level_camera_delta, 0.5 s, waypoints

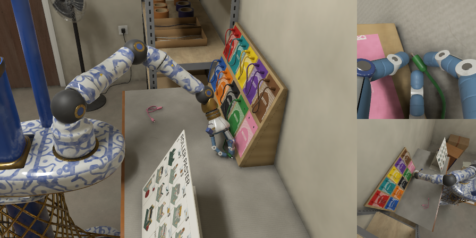R 199 942 1116, 39 77 -51, -46 64 61, 21, tips 0 -19 147, 16 9 146, -14 9 146. Base. Camera 963, 0 57 82, 100 1 0

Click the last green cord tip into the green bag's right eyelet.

R502504498500500500504i500501500m495501501 B500500500
